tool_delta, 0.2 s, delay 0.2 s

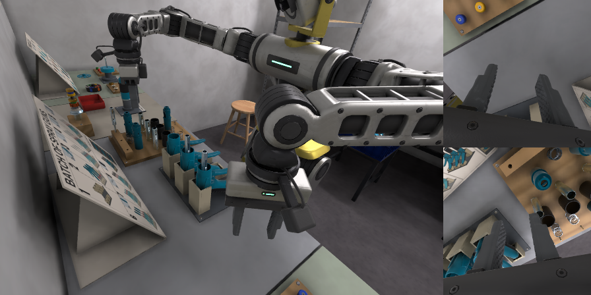R -249 288 657, 1 100 0, -25 0 97, 30. L 81 314 232, 0 100 0, -100 0 6, 48. Base. Camera 497, 5 56 83, 100 -8 0

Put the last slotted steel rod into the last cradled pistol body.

R570590517500501500503 L500500500 B500500500
